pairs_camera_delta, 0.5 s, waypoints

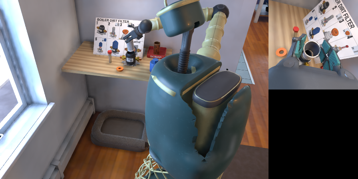R -40 -384 1769, -51 14 85, 64 -60 48, 53. Base. Camera 987, 0 -80 -60

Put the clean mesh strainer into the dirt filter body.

position x=-1 y=+16 z=+10 grip=-10 | base forward=+0 left=+0 turn_left=+0.0
